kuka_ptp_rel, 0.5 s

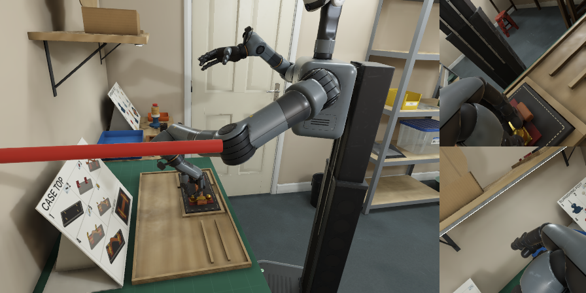R joints 9 81 21 136 -103 52 -75, 461 -119 1329, 35 85 -40, 91 -40 -5, 96, tips 17 -13 122, 29 106 123, 6 107 125, -18 107 121. L joints 48 47 -63 89 99 -97 -118, 458 186 877, -1 1 -100, 97 25 -1, 7, tips 16 -36 123, 25 -60 124, 6 -59 125, -13 -41 62. Torso joints 752. Base. Camera 218 1036 1440, 15 -91 -38, -98 -19 5

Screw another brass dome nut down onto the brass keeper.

R: PTP_REL {A1 -0.05, A2 -0.03, A3 0.16, A4 0.04, A5 0.07, A6 0.08, A7 -0.01}
L: PTP_REL {A1 -10.22, A2 11.07, A3 7.84, A4 9.80, A5 4.08, A6 22.91, A7 31.61}
L: GRIP(12.4)
L: SET_thumb({thumb_x -0.2, thumb_y 3.6, thumb_z 0.2})
L: SET_index({index_x 0.0, index_y -1.9, index_z -0.1})
L: SET_middle({middle_x 0.0, middle_y -1.9, middle_z -0.8})
L: SET_ring({ring_x -0.1, ring_y 1.0, ring_z 2.1})
